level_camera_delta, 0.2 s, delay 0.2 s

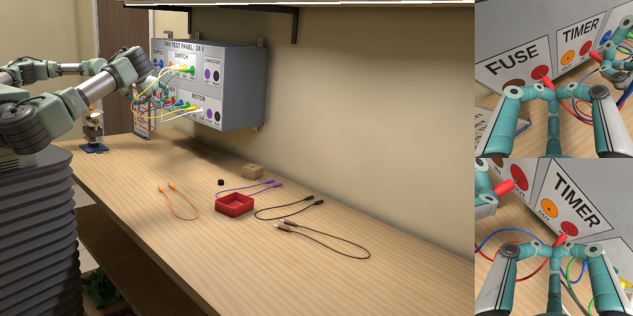R -286 316 1628, 45 70 56, 81 -5 -59, 0, tips 0 -10 133, 5 2 131, -7 6 134. L -357 316 1722, 86 50 11, 32 -37 -87, 1, tips 0 10 133, 5 -2 130, -8 -5 133. Base. Camera 533, 2 31 95, 100 -5 0

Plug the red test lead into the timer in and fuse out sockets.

R504498504500500500499t500509494i493496495m511492490 L504498503500500500499t500493495i493503496m510506492 B500500500
